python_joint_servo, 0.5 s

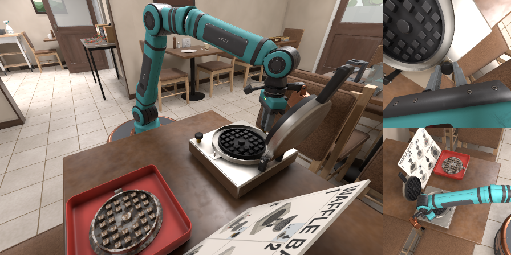R joints -20 20 86 0 74 -41, 801 269 850, 0 0 -100, -87 49 0, 28. Camera 1151 -236 1200, -74 40 -54, 49 87 -2
arm.servo_j([-0.349, 0.345, 1.502, -0.001, 1.291, -0.713])
arm.gripper.move(0.028)

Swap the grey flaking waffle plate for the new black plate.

arm.servo_j([-0.349, 0.345, 1.501, -0.001, 1.293, -0.501])
arm.gripper.move(0.038)
